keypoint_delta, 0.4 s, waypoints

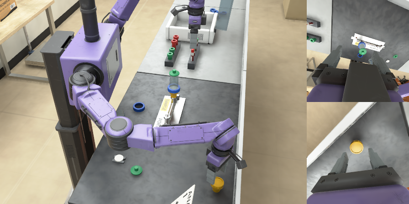R 212 931 764, -2 100 1, -67 -1 -75, 63. L 164 666 1284, 0 100 0, -13 0 -99, 94. Base. Camera 1016, -1 62 79, 100 2 0

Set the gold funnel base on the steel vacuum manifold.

R506549498497500502506501495 L500500500 B500500500
